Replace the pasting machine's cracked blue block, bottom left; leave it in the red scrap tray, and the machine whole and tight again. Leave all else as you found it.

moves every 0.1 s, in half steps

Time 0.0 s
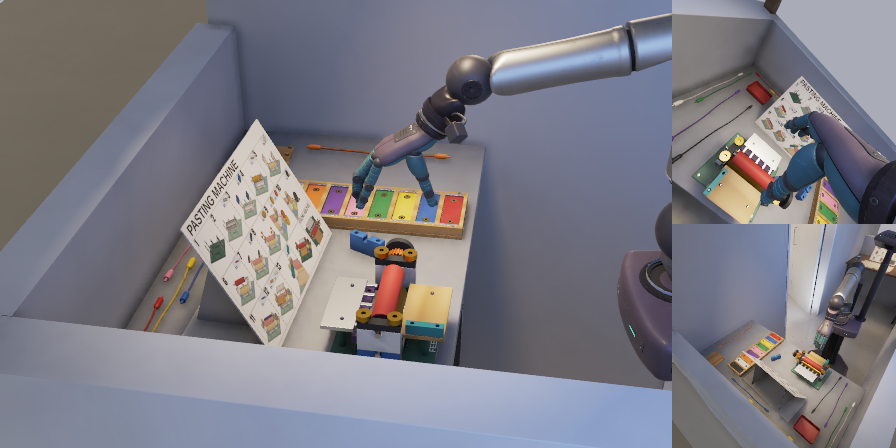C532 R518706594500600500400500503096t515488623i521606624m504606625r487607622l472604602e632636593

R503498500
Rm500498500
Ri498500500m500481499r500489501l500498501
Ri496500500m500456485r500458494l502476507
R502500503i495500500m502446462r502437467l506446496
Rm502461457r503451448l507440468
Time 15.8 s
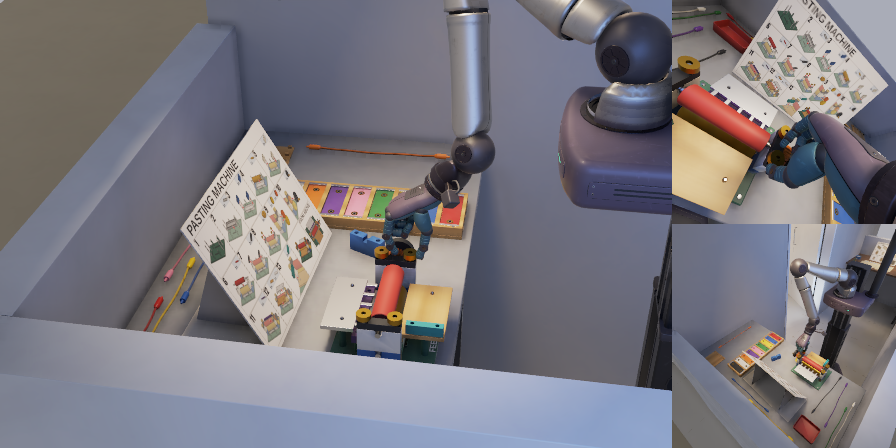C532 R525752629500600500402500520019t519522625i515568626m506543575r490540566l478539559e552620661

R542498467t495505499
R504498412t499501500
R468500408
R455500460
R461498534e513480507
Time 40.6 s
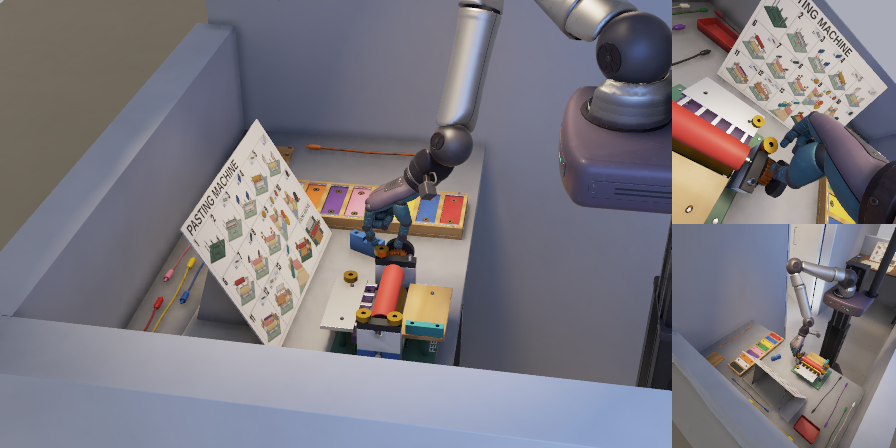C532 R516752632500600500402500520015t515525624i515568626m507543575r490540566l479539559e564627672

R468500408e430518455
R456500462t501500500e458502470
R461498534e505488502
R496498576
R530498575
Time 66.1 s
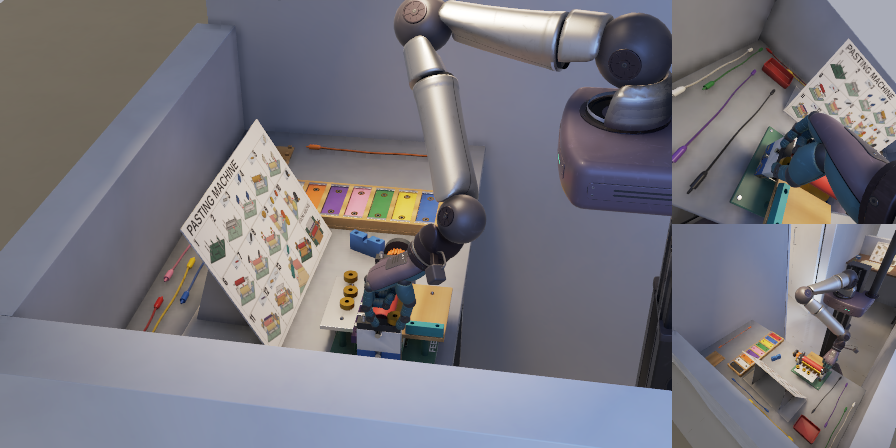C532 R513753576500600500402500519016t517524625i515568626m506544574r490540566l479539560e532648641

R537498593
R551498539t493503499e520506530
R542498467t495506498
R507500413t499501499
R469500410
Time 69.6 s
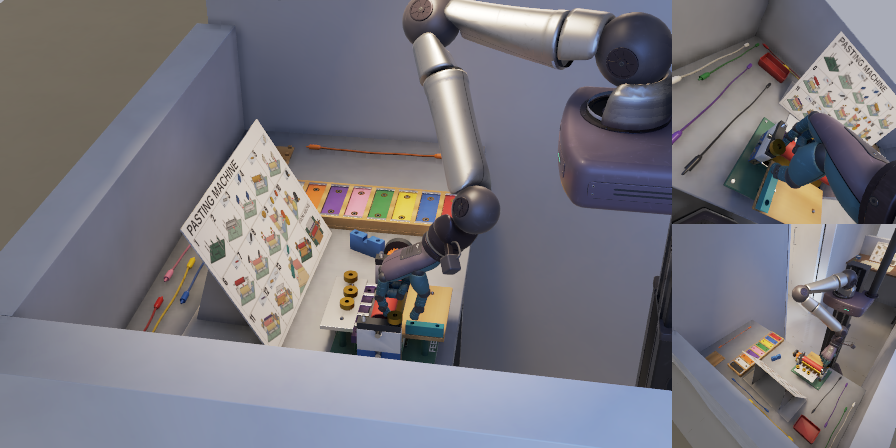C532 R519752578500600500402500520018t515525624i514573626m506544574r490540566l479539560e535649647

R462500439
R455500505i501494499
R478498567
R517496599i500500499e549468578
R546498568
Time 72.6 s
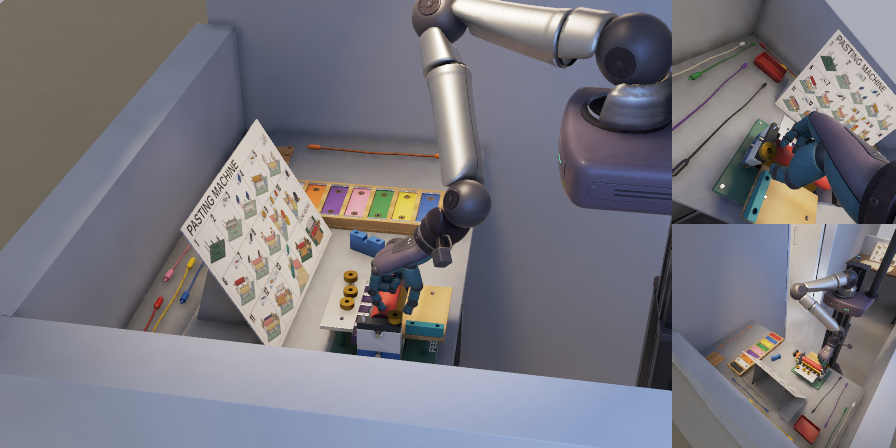C532 R518752584500600500402500519016t516524624i516568625m506544574r490540566l479539560e540649653

R525500435
R484500403e455540426
R459498433
R455498501
R480498566e531470552
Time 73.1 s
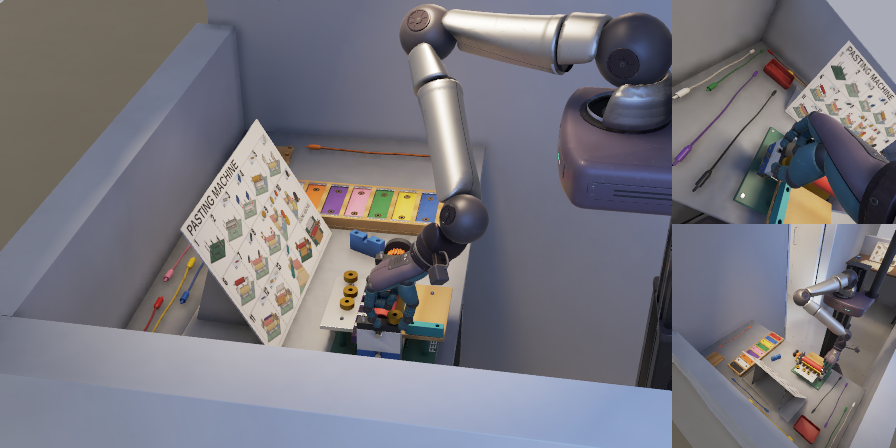C532 R513752574500600500402500519015t515526624i516568625m506544574r490540566l479539560e534654645

R520498600e552468579
R546498568
R549500504t493506499
R525500435t498502500e471540452
R485500402e454538427
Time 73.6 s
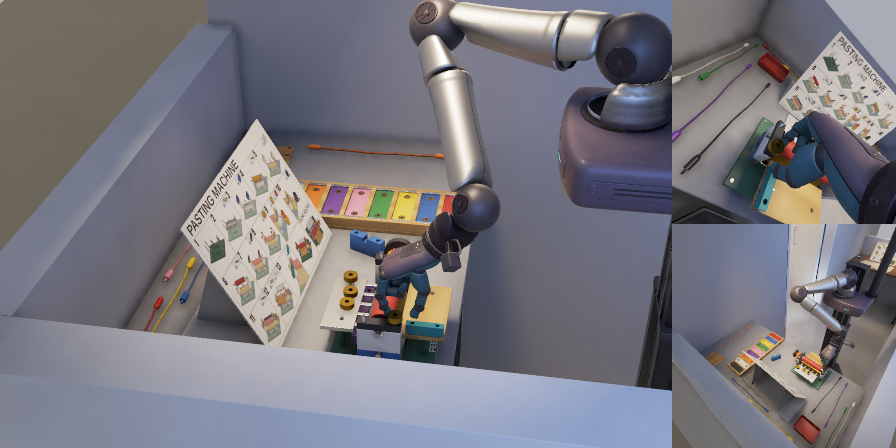C532 R519752578499600500402499519017t515526624i515573626m506544574r490540566l479539560e538653651

R459500433i500498500e470520450
R456500502i500495499e499486503
R478498563e529472548
R516496584
R536498556t498502499
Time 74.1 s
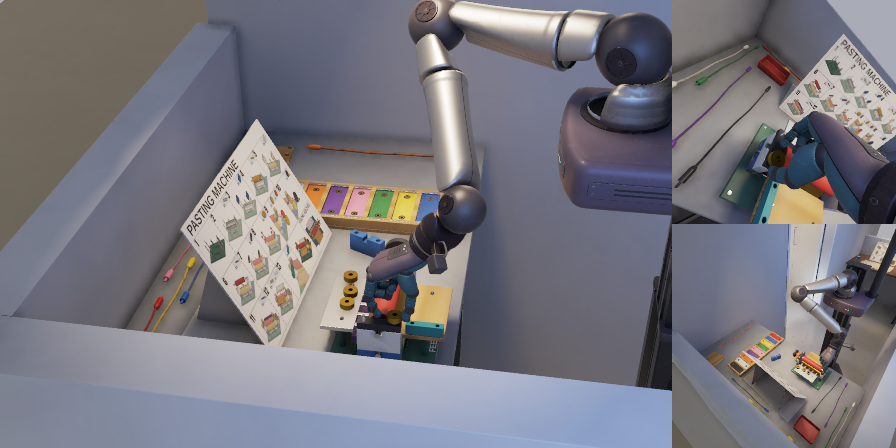C532 R515752581500600500402500519019t516521625i515568625m506544574r490540566l479539560e538652651

R521498505t497507498
R507500470t500503499
hold
R501500484t500499500
R503498496
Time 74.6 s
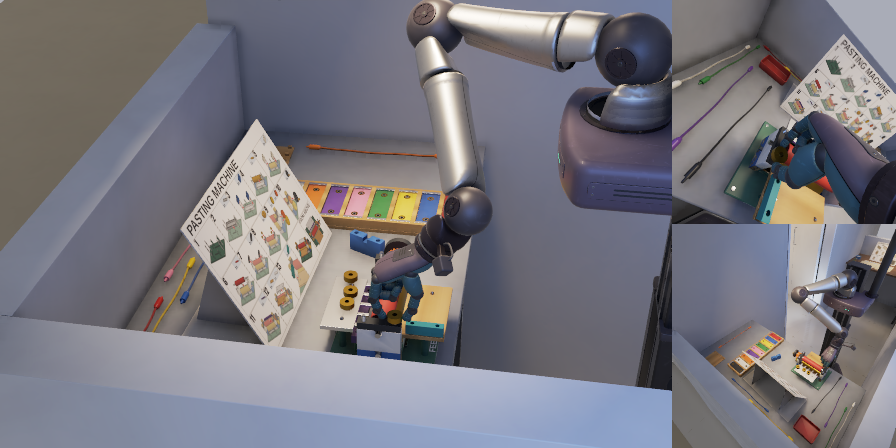C532 R517752578500600500402500519015t515526624i515568625m506544574r490540566l479539560e538653650

hold
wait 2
Rt500503500i500496500
hold
Rt500503500i500496500
hold
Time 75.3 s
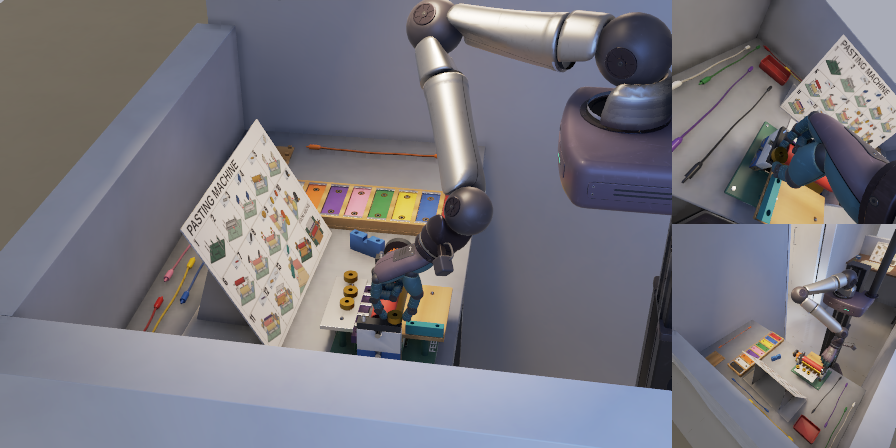C532 R517752578500600500402500519012t515527624i515565625m506544574r490540566l479539560e537653649

Rt501509498i501490497m500500498r500500498l500500498
Rt502516495i503484494m500500497r500500497l501500497
R501494502t502519494i503482493m500500497
R499470503i503482494m500500497r500500497l501501497e505482511
R492444506m500500497r500500497e508458516
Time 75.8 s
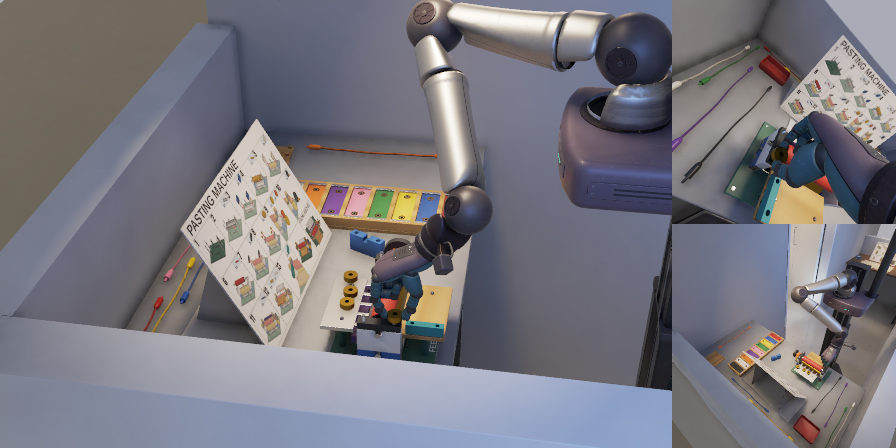C532 R516751578500600500402500519010t515529624i515563625m507544570r490540562l479539556e538652650

R460450523m500500497l500500498e514448522
R424474541m500500497r500500497l500500498e518452527
R398508555e517474525
R389532559m500500497r500501497l500501498e512490519
R406560553
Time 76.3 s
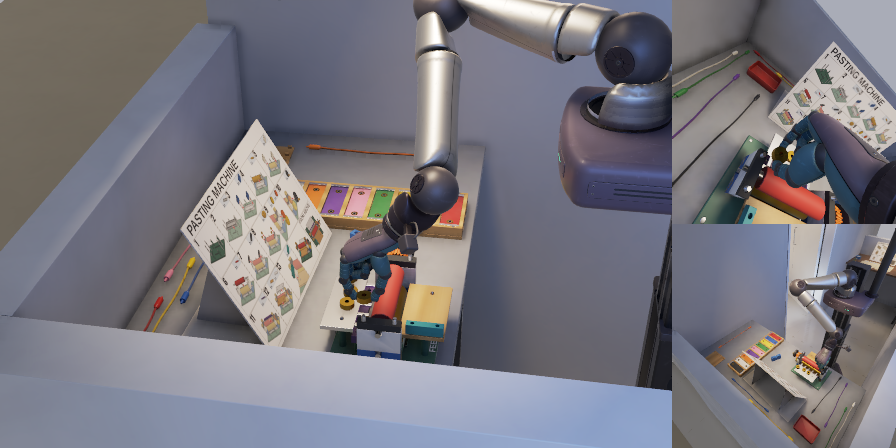C532 R504746585500600500402500519009t515529624i515563625m507544566r491540558l479540553e541644654

R429580541
R460582523m500501498r499501499l500501499e495556489
R483572511e498556492
R496546502e499540494
Rr500502499e501522497
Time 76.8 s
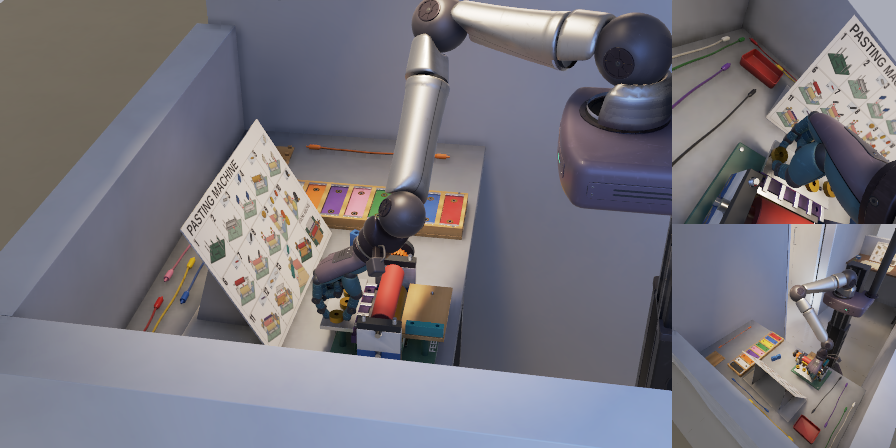C532 R492762591500600500402500519010t515529624i515563625m507545563r490542556l478541552e540653653

R503506501
hold
hold
R503500501500502500500t500509498i501491498
R503498501t500499500i500499500
R502496499t500498500i500502500
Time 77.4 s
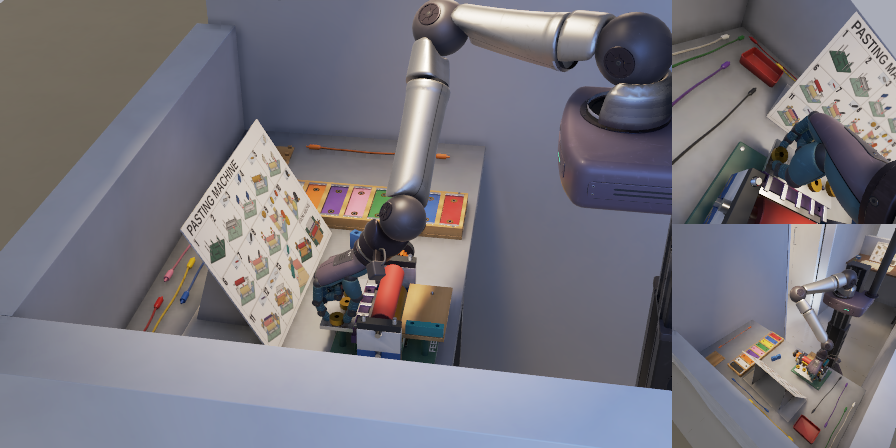C532 R492763591500600500402500520011t515528624i515564625m507545563r490543556l478541551e540654653

R502490499t500496500i500504500
R502470499t500497500i500504500
R503452501i500503500m500500501r500500501
R501456502t500498500i500503500m500499505r500500503l500499504
R503472501m500500506r500498505l500499503
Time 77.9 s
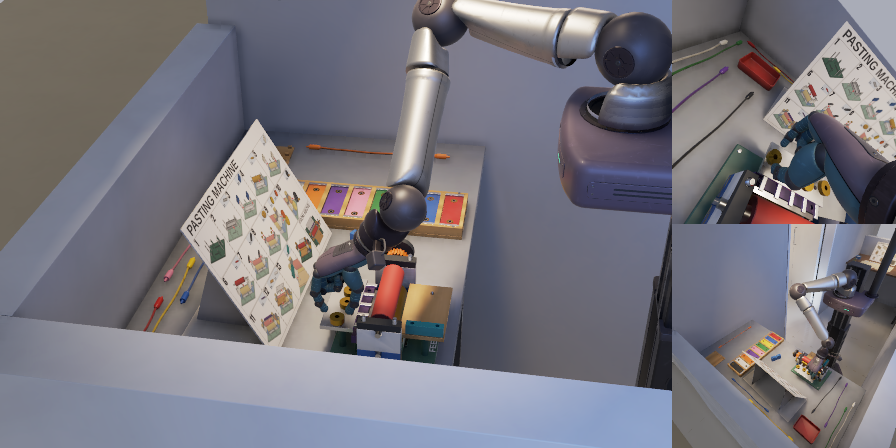C532 R492757591500600500402500520018t515524624i515569625m507544565r490543557l478541552e540649654

Rm500500506r500496505l501497504
Ri500501500m499500506r500498505l501498503
Rt500499501m499500502r500499505l501499503
Rm500500502r500501503
R509480495t500487500i500512500m500500502r500500502l500500502e502490504
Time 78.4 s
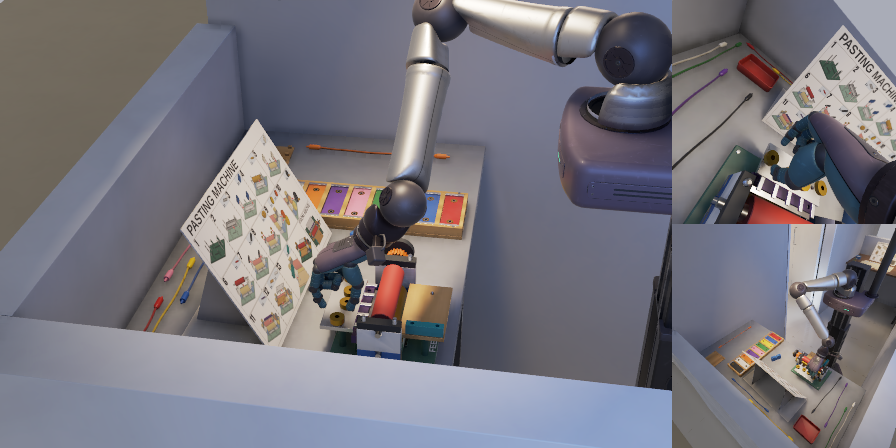C532 R492756591500600500402500520020t515522624i515571625m506544572r490540565l479539558e540648654

R522444486t501476500i500524500e505468509
R539416475t500476500i500524500
R559404465
R570408457e501450497
R576414452
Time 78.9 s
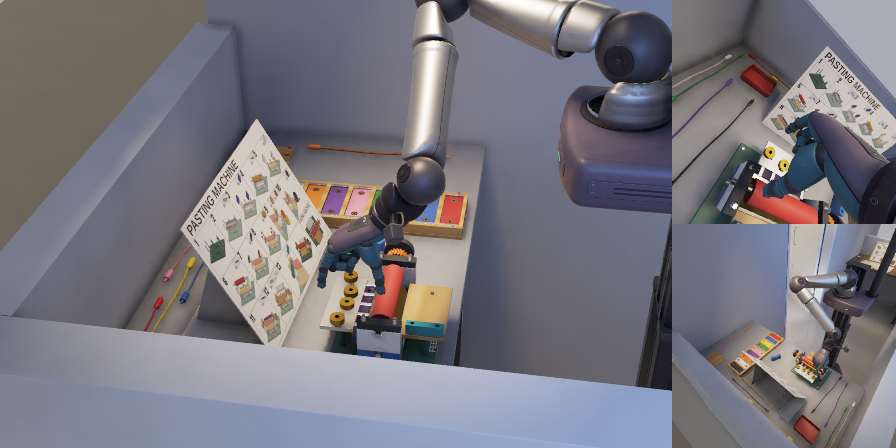C532 R500741586500600500402500520060t515496625i515598625m506544574r490540566l479538559e541639655

R570452457
R553512468500498500500
R533570481e480564479
R516602492
R507604496
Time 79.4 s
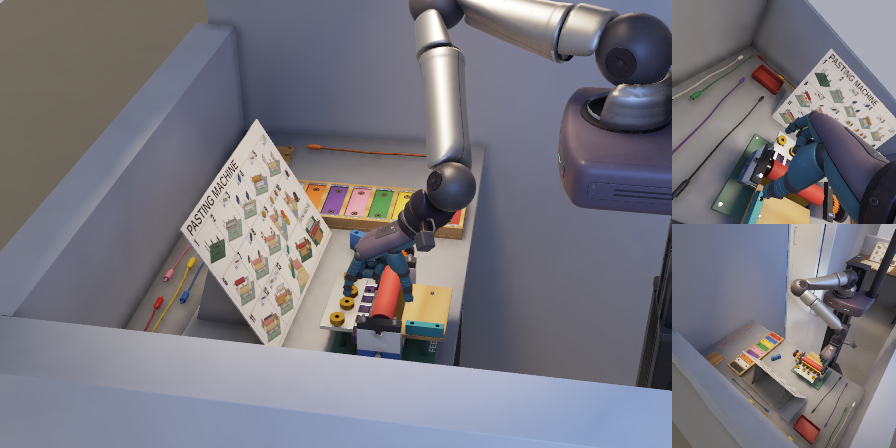C532 R510744580500600500402500519061t515495625i515599625m506544574r490540566l479538559e538644651

R504590500e495574487
R504564500e496550488
R503536501e500530496
R503514501
hold
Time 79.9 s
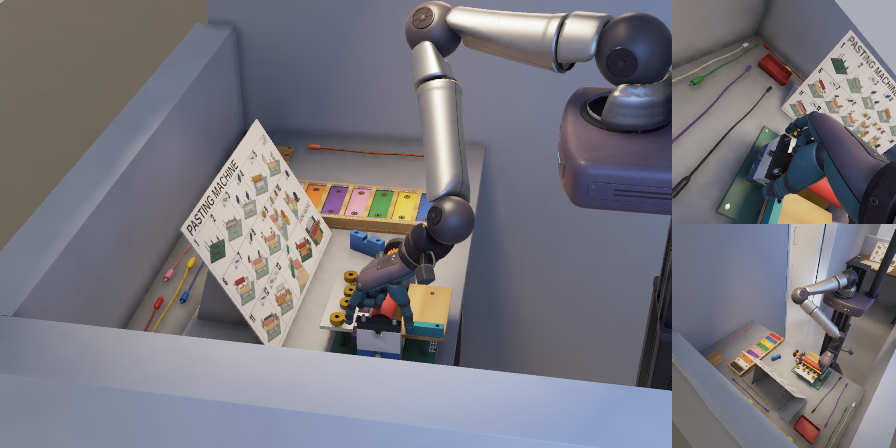C532 R510757579500600500402500519061t515495625i515599625m506544574r490540566l479538559e537654649

hold
hold
Rt500511500i500488500
hold
Rt500507500i500494500
Ri500497501l500501500
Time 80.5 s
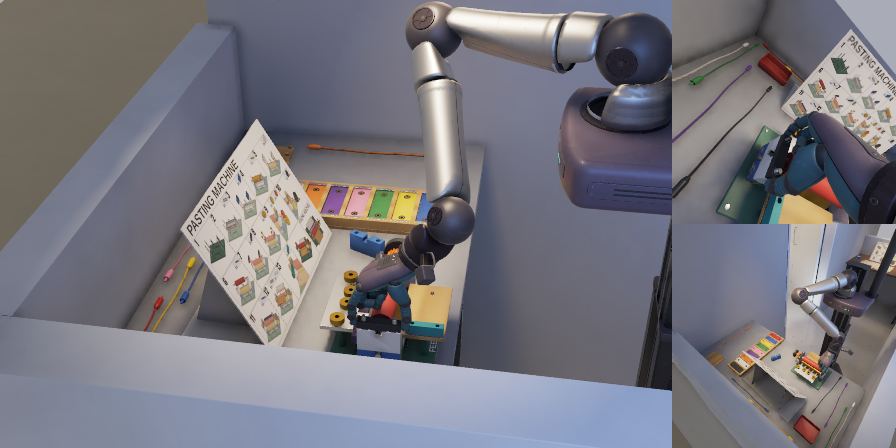C532 R510757579500600500402500519050t515502625i515590625m506544574r490540566l479538559e537654649

Rt501512501i501488501m500500497r500500497l500501498
Rt501520500i501479500l501500497
R503484501m500500497r500500497l501501497
R503456501t500521499i501479499m500500497r500500497l501501498
R506428504t501521499m500500497r500500497l500500498e506446517
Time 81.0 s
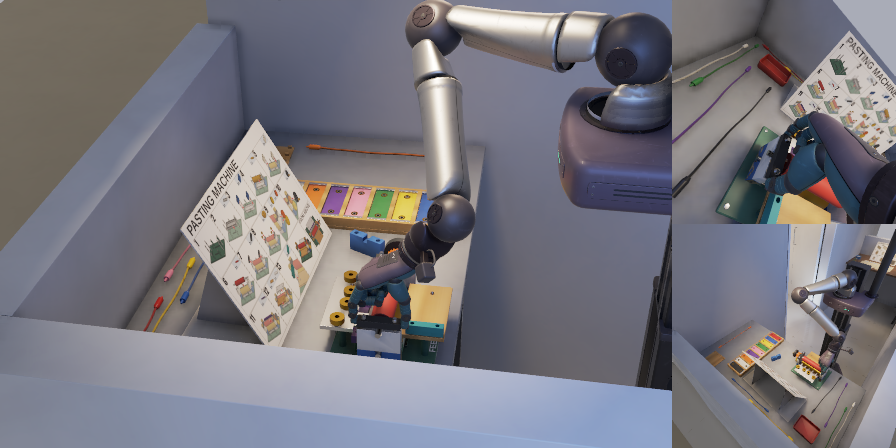C532 R510755579500600500402500519048t515504625i515589626m506544570r490540562l479540556e537652649

R518406509m500500497r500500497l500500498e513432525
R541424519m500500497r500500497l500500498
R571468533
R594518544m500500497r500501498l500501498
R604548550e534548534
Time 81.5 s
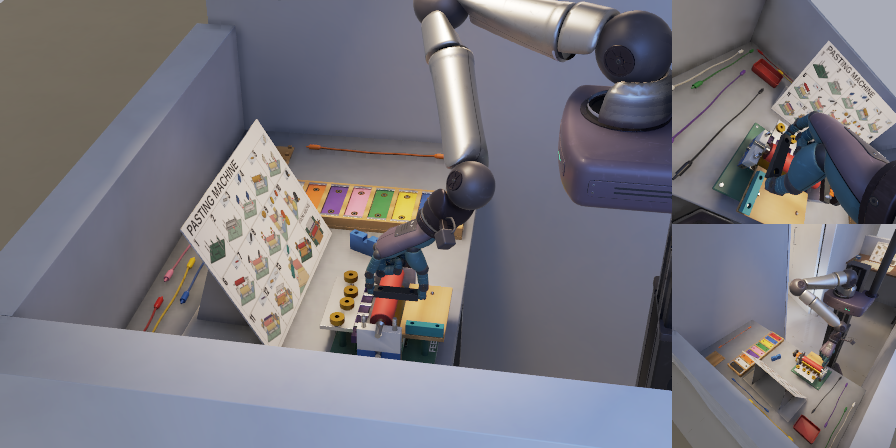C532 R520744584500600500402500519048t515504625i515589626m506544565r491540558l479540553e541644655

R594568544e530566527
R575582531m500501498r499501499l500501499e523576519
R547586521e515574503
R525576510
R511556503t500521499r500502499
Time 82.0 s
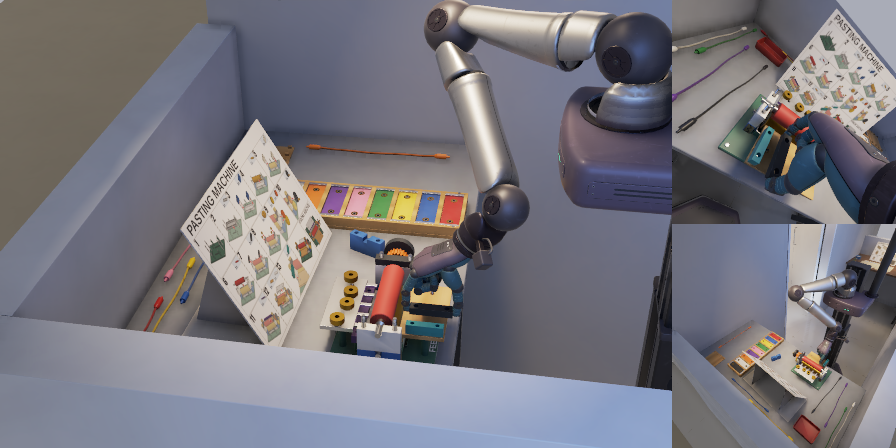C532 R534760590500600500402500519048t515504625i515589626m506545562r490541557l478542551e546658658

hold
hold
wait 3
Rt501516500i501484500
R503498501t500505500i500495500
R503496501t500499500i500501500
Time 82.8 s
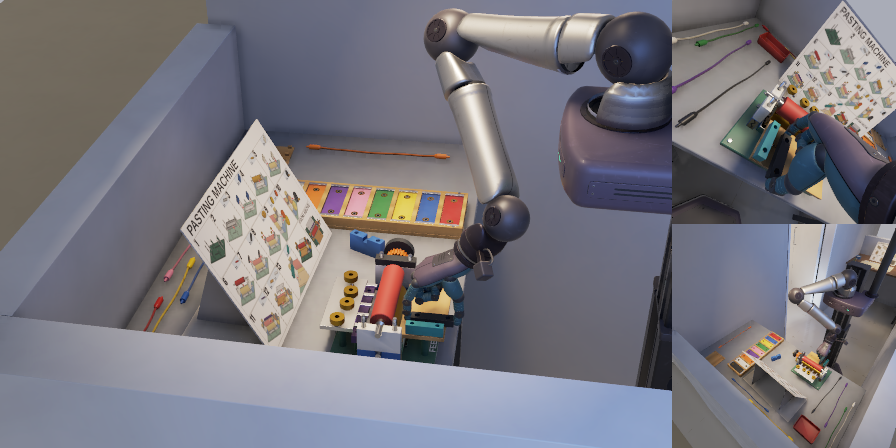C532 R534764590500600500402500519049t514503625i515590626m506545562r490543556l478542551e546661658

R501488502t500497500i500503500
R499452503t500495500i500505500
R497416511t500494500i500506500m500499505r500498503l501498502e508428525
R487400536m500498507r500497504l501497503e526394541
R478408566m500499508r500500505l500499504e546372550
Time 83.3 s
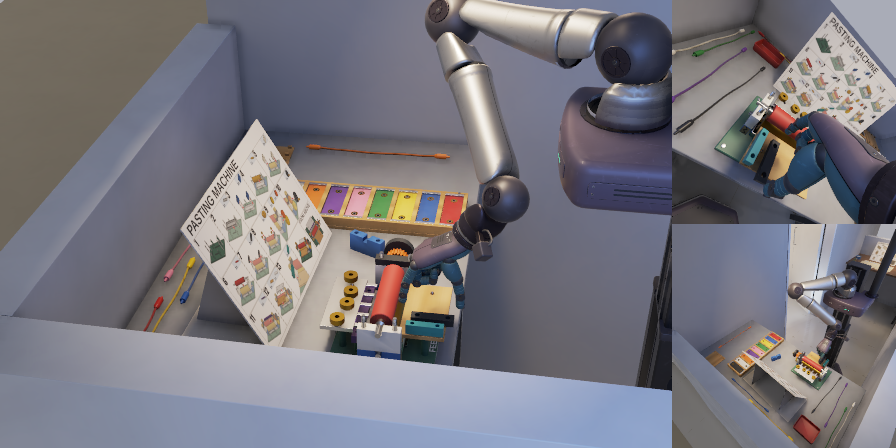C532 R533753592500600500402500519059t514496625i515597626m506544567r490541559l479540553e547651661

R466426592i500501500m500500506r500499503l500499503e567366556
R460440606m500500504r500500502e580368551
R457448612t501500500m500500503r500500502l500500502e587376543
R457454612r500500502l501500502e583386529
R459476609r500500502e573420523
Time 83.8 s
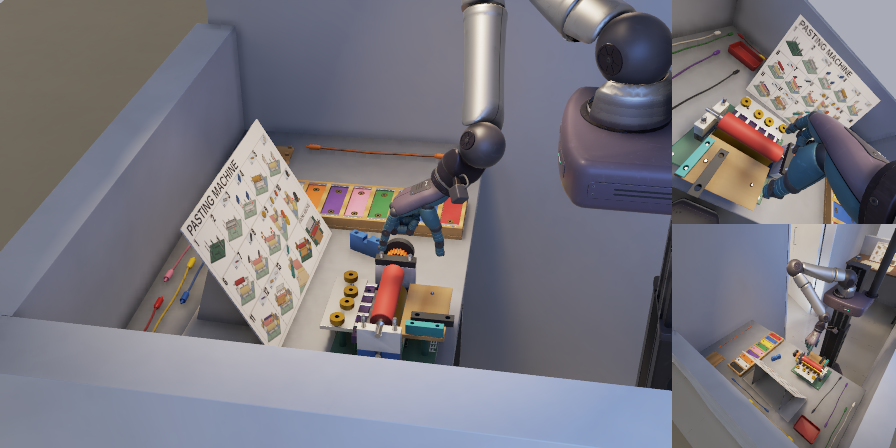C532 R526741611500600500402500519060t515495625i515598626m506543574r490541563l478539557e562624671

R464508597r500500502l500500502e550464519
R476552566r500500502l500500502e522532520
R486584534e499582521
R498596510r500499501e492602520
R503584501
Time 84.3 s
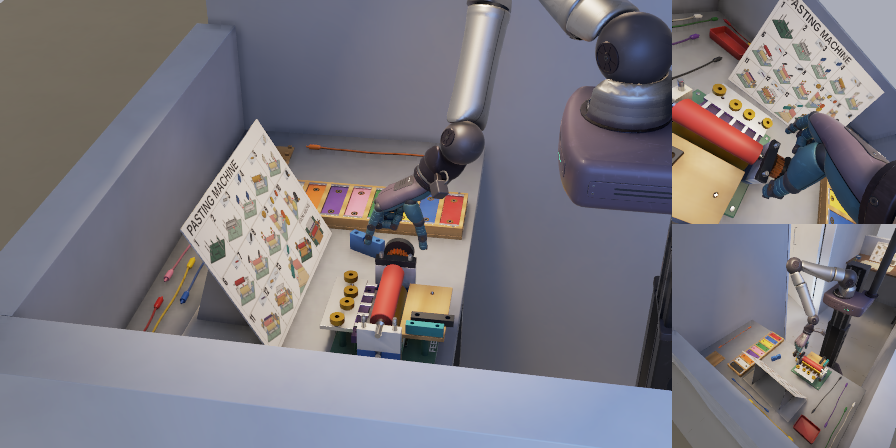C532 R519750627500600500402500519060t515496625i515598626m506544574r490541566l479539559e568629675

R504554498
R504526498
hold
hold
hold
Rt500505500i500495500
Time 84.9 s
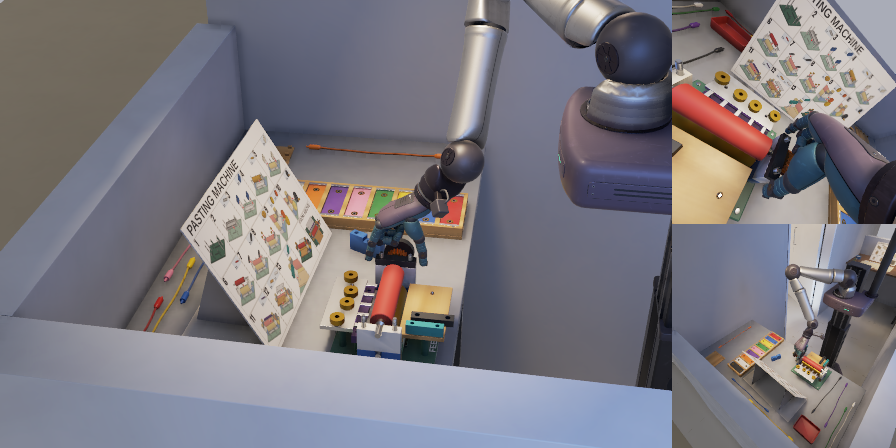C532 R520757627500600500402500519060t515496625i515598626m506544574r490540566l479539559e567637676

Rt500511500i500489500
Rt500510500
Rt500501500i500501500
Rt500508501i501493501m500500498r500501498l500501499
Rt500516501i501483501m500500497r500500497l501500497
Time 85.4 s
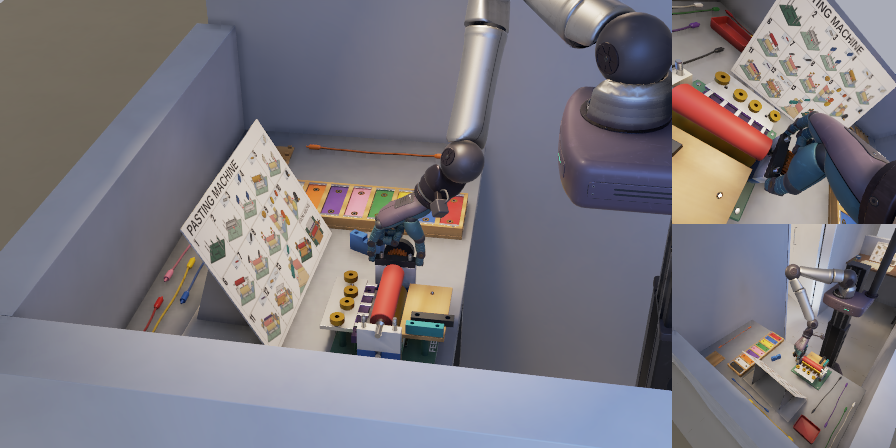C532 R520757627500600500402500519048t515504625i515591626m506544573r490540565l479539559e567637676

R502494499t501520500i502480500m500500497r500500497l501500497
R502468499t501520499i501480499m500500497r500500497l501500497
R501438497t501520499m500500497r500500497
R507406492m500500497r500500497l500500498e511406487
R515396481i501481500m500500497r500500497l500500498e516400483
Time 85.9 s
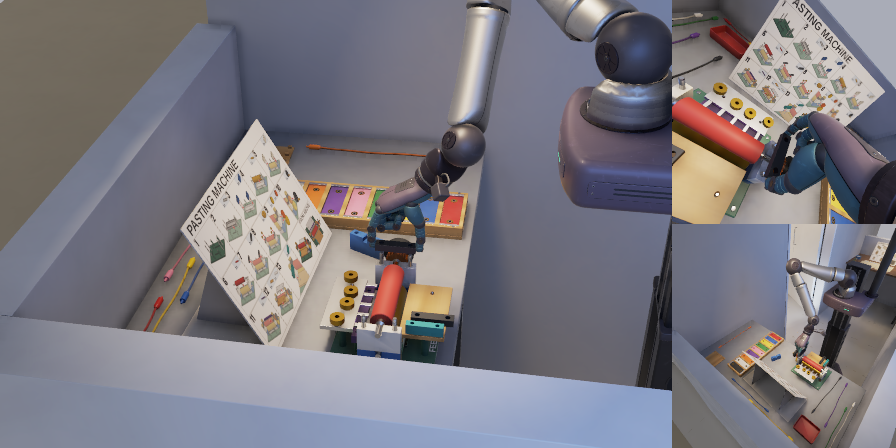C532 R520746626500600500402500519047t515504625i515590626m506544568r490540560l479539555e568628675

R537436454e502456490
R559492427m500500497r500501498l500501498e478532496
R574540408e459602499
R576564407m500500497r499501498l500501498e453636495
R565580421
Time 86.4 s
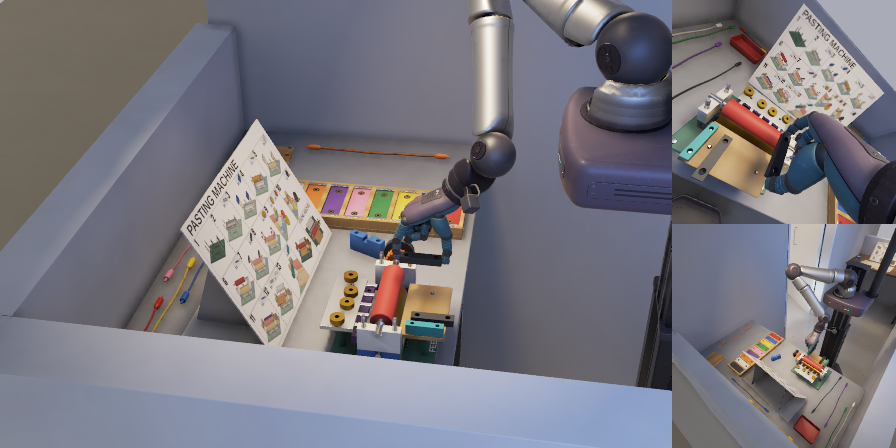C532 R532748611500600500402500519047t515505625i515590626m506544564r490541557l479541552e564634674

R550592440m500501498r499501499l500501499
R529588465
R516574483e493584486
R506546495r500502499
hold
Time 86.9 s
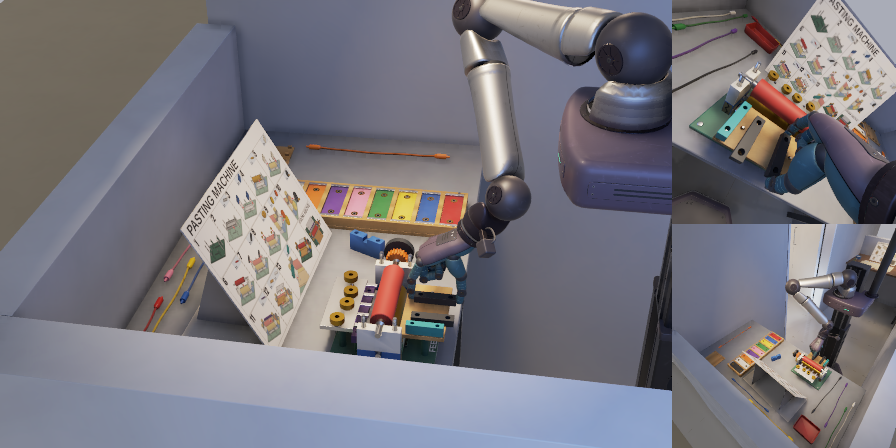C532 R537763605500600500402500519047t515505625i515590626m506545562r490542556l478541551e559656670

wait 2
Rt501515500i501485500
Rt500505500i500495500
R502496499t500499500i500501500
R503492501t500497500i500503500
R503478501t500497500i500503500
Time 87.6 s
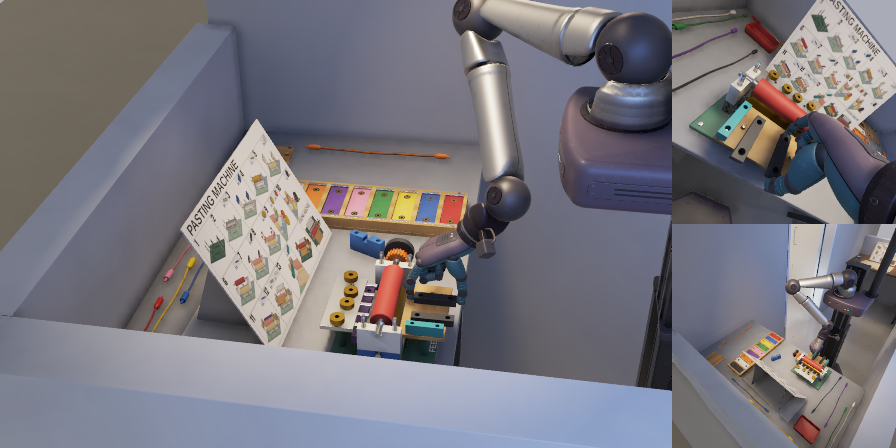C532 R537763605500600500402500519052t515502625i515593626m506545562r490543556l478541551e559656670

R503466501
R502468499t500497500i500502500m500499504r500498504l500500502
Rt500496500i500502500m500499506l500499503
Ri500502500m500500506r500498507l501498506
Rm500500506r500500504
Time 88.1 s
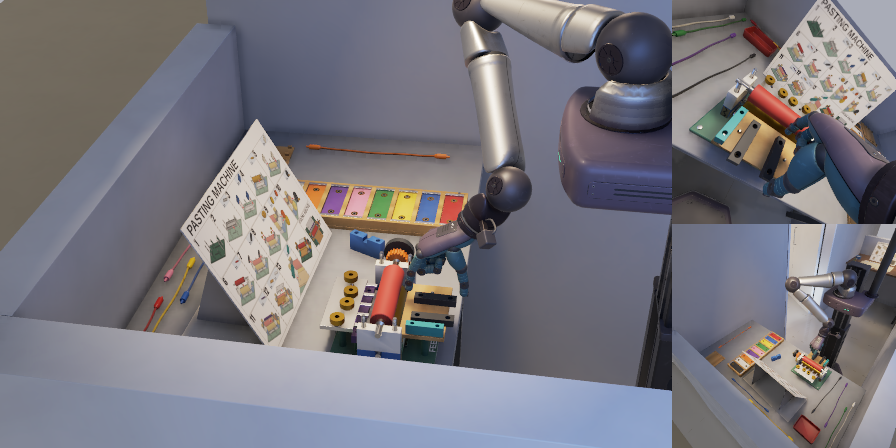C532 R537759605500600500402500519058t515497625i515597626m506544569r490541562l478540556e559652671

Rm500500506r500500504l500500503
Rt500499500l500500502
Rr500500502
hold
Rr500499501l501500501
Rr500499501
R504500498
hold
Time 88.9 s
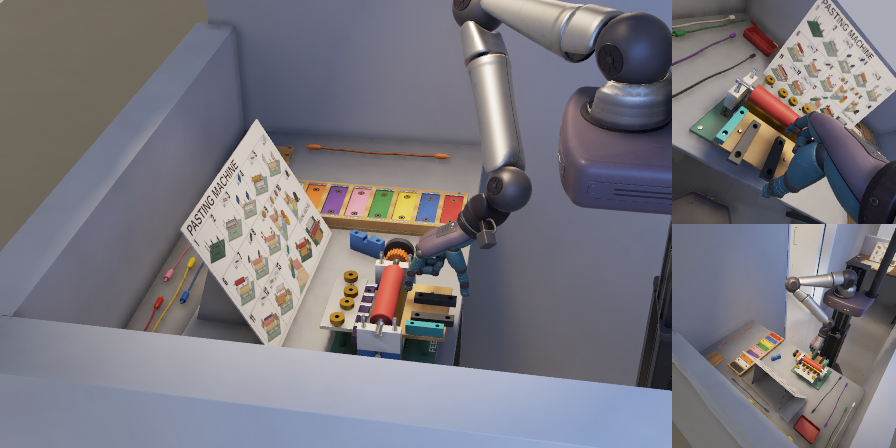C532 R537759605500600500402500519059t515496625i515597626m506544574r490540566l479539559e559652671

hold
hold
R492462502t500504500i500496500
R477430507t500510500i500489500
R448420513e502402504
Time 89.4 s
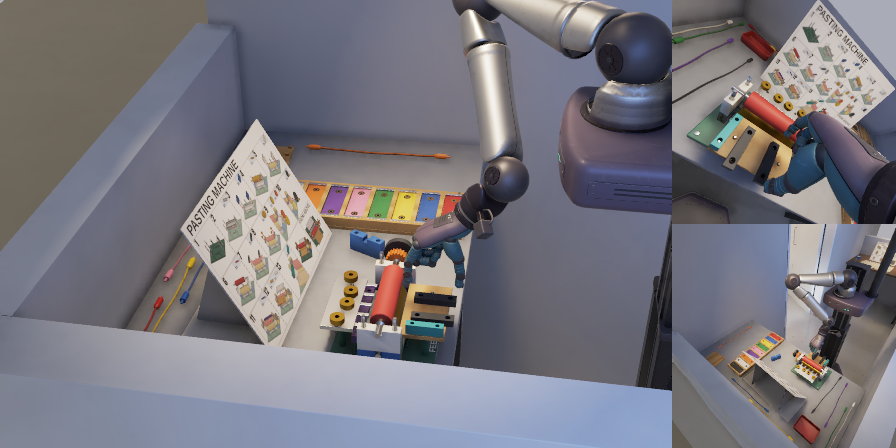C532 R535752606500600500402500519048t515503625i515589626m506544574r490540566l479539559e559647671

R424436519t500509499i501491499e500408496
R406466523t500508499i501497499e495432491
R404494523t500507500i500495500e486462485
R430534516t500504500i500496500e482514487
R462566509t500501500i500496500e482554491
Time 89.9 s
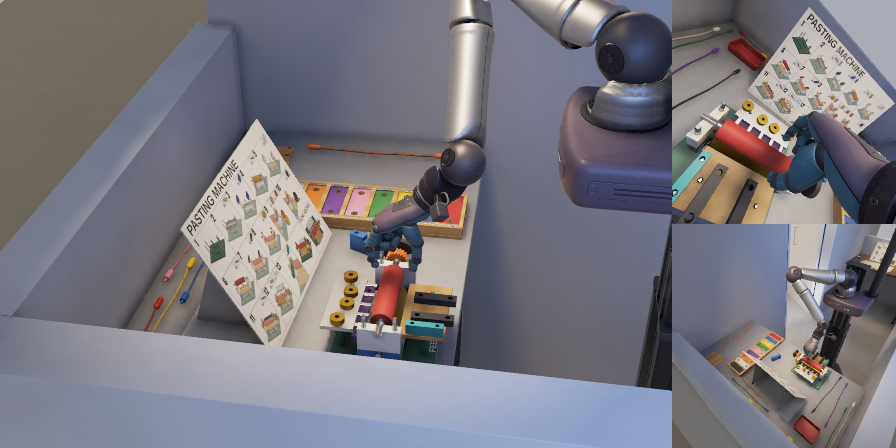C532 R517750610500600500402500519033t515513624i515580625m506544574r490540566l479539559e557635669

R488578504t500508499i500490499m500500498r500500498l500500499e487574496
R498570501t500502500i500496500m500500501r500501500l500499500e493568495
R503546501t500499500i500502500m500500501r500500501l500500501
R503524501i500505501l500500501
hold
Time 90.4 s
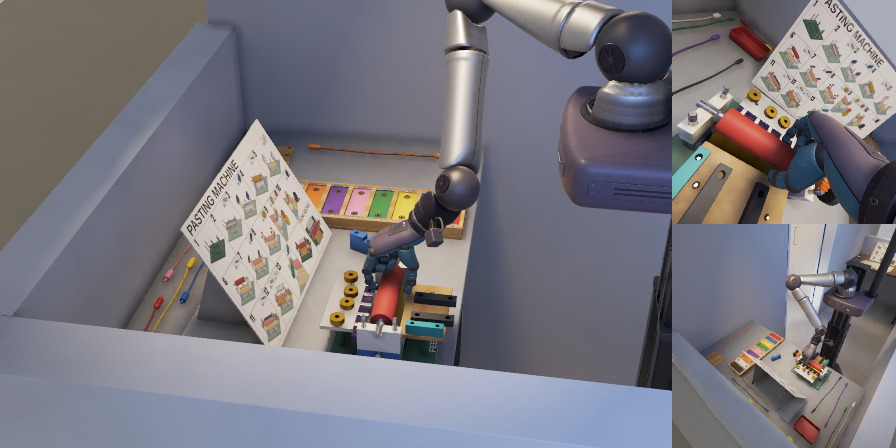C532 R516761610500600500402500519032t515514624i515579625m506544574r490540566l479539560e555646669

hold
R502498499
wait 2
Rt500507500i500494500
Rt500513500i500488500
Rt500512500i500487500
Rt500504500i500493499
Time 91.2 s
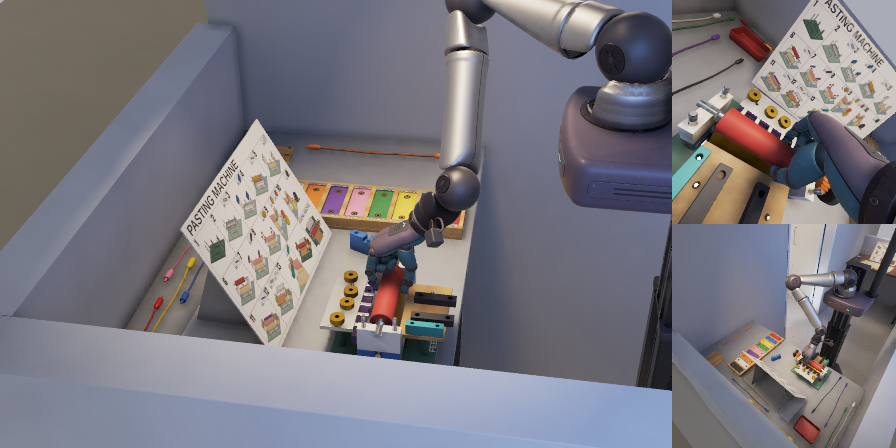C532 R516761610500600500402500519021t515521625i515572626m506544574r490540566l479539560e555646669

Rt501516496i502482495m500500499r500500498l500500499
Rt503534488i505466486m500500497r500500497l501500497
R502494499t505547478i508455476r500500497
R502468499t505546478m500500497r500500497l501501497
R502436499500500500500t504547478i505454476m500500497r500500497
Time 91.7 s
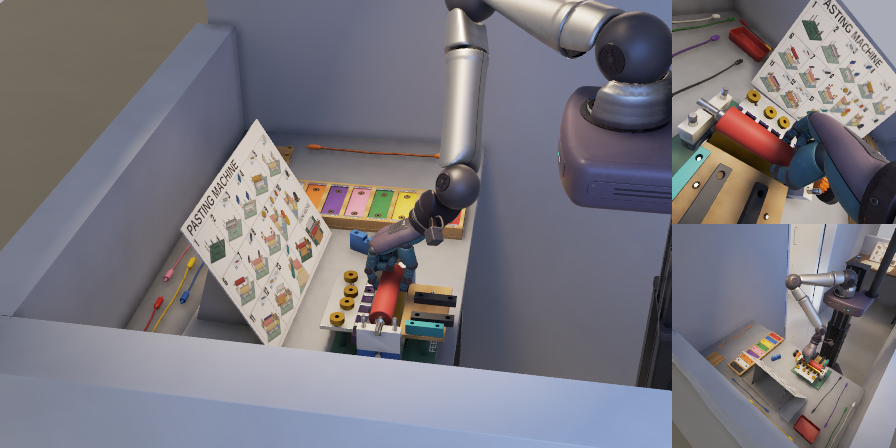C532 R516759610500600500402500519018t516525624i516572626m506544571r490540562l479540556e555646669

R501400502500504500500t505545478i507453475m500500497r500500497l500500498e513410503
R504382512500508500500t505542480m500500497r500500497l500500498e523390502
R509400545500520500500e546404515
R515436582500530500500i509450474m500500497r500501497l500501498e563430526
R521480615500540500500
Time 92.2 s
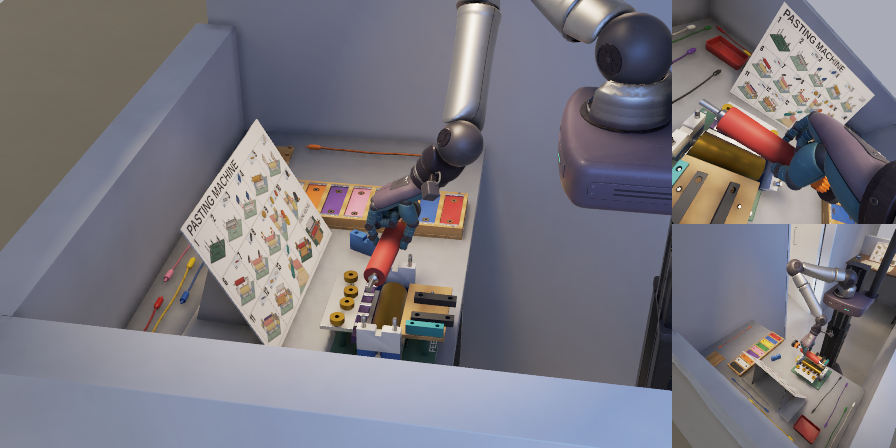C532 R517740619500600500405500531018t515526624i515573625m506544566r490541558l479540553e562627671

R522508630500544500500m500500497l500501498
R523522637500544500500e574500538
R523526637500544500500m500501498r500501499l500501499e576508538
R524528638500544500500e570512531
R524528638501546502500
